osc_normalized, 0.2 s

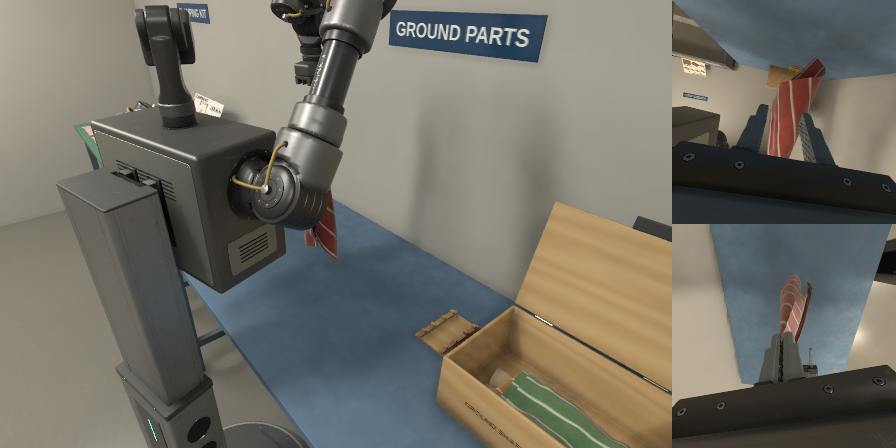R 434 -24 542, 10 0 -99, -99 0 -10, 2. L 437 237 187, -16 -94 -31, 99 -16 0, 38. Base. Camera -370 -711 803, 68 54 -49, 62 -79 -1

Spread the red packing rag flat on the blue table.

[0.000, 0.000, 0.000, 0.000, 0.000, 0.000, 1.00, 0.000, 0.000, 0.000, 0.000, 0.000, 0.000, 0.30, 0.000, 0.000, 0.000]
